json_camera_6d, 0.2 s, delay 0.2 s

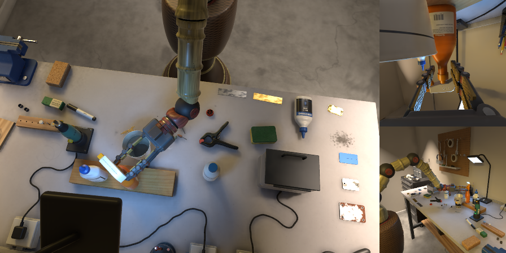R -205 130 804, -71 69 -14, 70 67 -26, 46. Camera 988, 0 -33 -94
{"arm": {"position": [-0.205, 0.130, 0.804], "rotation": [0.079, 0.283, 0.956, 0.697, 0.670, -0.256], "gripper": 0.046}}

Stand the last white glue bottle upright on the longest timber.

{"arm": {"position": [-0.136, 0.078, 0.815], "rotation": [0.089, 0.184, 0.979, 0.686, 0.701, -0.195], "gripper": 0.046}}
